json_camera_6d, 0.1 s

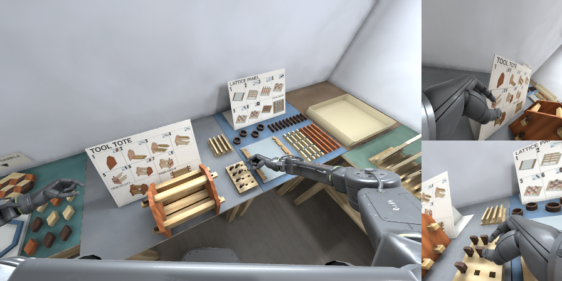R 183 129 753, -80 54 25, -29 -72 63, 8, tips 13 25 104, 13 54 105, 5 37 63, -8 34 56, -18 33 50. L -478 174 550, 94 16 29, 9 71 -69, 8, tips 12 -25 105, 13 -53 105, 5 -36 62, -8 -33 56, -18 -33 50. Base. Camera 737, 0 -63 -78
{"right": {"position": [0.183, 0.129, 0.753], "rotation": [-0.519, -0.431, -0.738, -0.288, -0.725, 0.626], "gripper": 0.008, "thumb": [0.013, 0.025, 0.104], "index": [0.013, 0.054, 0.105], "middle": [0.005, 0.037, 0.063], "ring": [-0.008, 0.034, 0.056], "little": [-0.018, 0.033, 0.050]}, "left": {"position": [-0.478, 0.174, 0.550], "rotation": [0.319, -0.681, -0.659, 0.090, 0.714, -0.694], "gripper": 0.008, "thumb": [0.012, -0.025, 0.105], "index": [0.013, -0.053, 0.105], "middle": [0.005, -0.036, 0.062], "ring": [-0.008, -0.033, 0.056], "little": [-0.018, -0.033, 0.050]}, "base": [0.000, 0.000, 0.000]}

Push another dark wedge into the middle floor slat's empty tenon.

{"right": {"position": [0.177, 0.132, 0.758], "rotation": [-0.518, -0.434, -0.737, -0.281, -0.727, 0.626], "gripper": 0.008, "thumb": [0.013, 0.025, 0.104], "index": [0.013, 0.054, 0.106], "middle": [0.005, 0.037, 0.063], "ring": [-0.008, 0.033, 0.056], "little": [-0.018, 0.034, 0.050]}, "left": {"position": [-0.477, 0.175, 0.549], "rotation": [0.318, -0.680, -0.660, 0.090, 0.715, -0.693], "gripper": 0.007, "thumb": [0.012, -0.025, 0.104], "index": [0.013, -0.053, 0.105], "middle": [0.005, -0.036, 0.062], "ring": [-0.008, -0.033, 0.055], "little": [-0.018, -0.033, 0.050]}, "base": [0.000, 0.000, 0.000]}
